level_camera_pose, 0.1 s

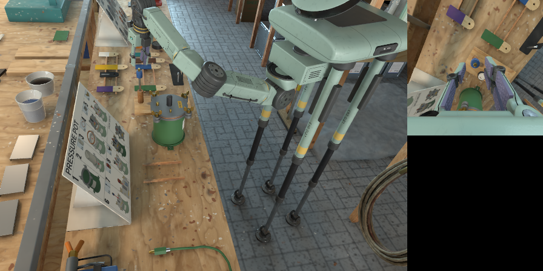R -207 650 1143, -13 98 16, 75 0 66, 39. Base. Camera 879, 7 67 73, 100 -10 0
R448662536487598516575500566039 B500500500

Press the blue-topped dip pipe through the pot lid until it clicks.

R448664536
